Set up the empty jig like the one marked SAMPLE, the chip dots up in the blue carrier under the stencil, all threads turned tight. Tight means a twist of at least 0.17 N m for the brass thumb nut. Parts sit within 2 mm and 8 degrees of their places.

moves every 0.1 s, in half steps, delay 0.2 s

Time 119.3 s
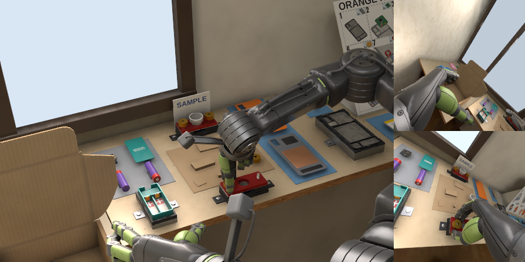C533 R507710522499600498491502600029t515524625i524568625m506569625r490541562l478539555e579652535 L478650420489539592599510508096t515512623i521394624m504394625r487393622l472396602e511705351

R502498499500390500500
R502498499498390501500r500500502l500500502e577508552
R502500499499392503500r500500502
R500500500499398503500r500500502e557506529
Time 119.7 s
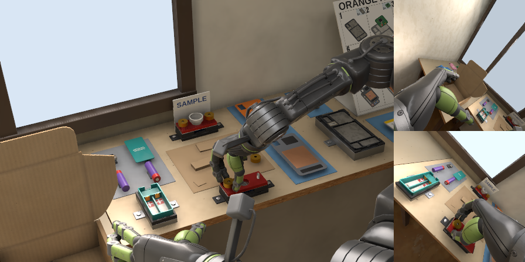C533 R507710522500600498426501568029t515524625i524569625m506569625r490540564l478539558e594652546 L478650420489539592599510508096t515512623i521394624m504394625r487393622l472396602e511705351

R501498502498408501500
R499494503499418503500
R500498500499424503500
R501500502500422500500
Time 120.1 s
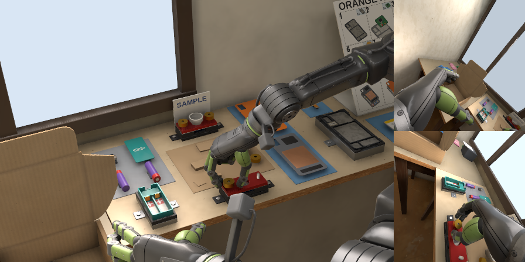C533 R507709522500600498401500510029t515524625i524569625m506569625r490540566l478539560e602654551 L478650420489539592599510508096t515512623i521394624m504394625r487393622l472396602e511705351

R501498502500422500500e479558495
R500498500501416502500e463572483
R502500499500406500500
R502500499500396500500t500506500i500495500m500495500
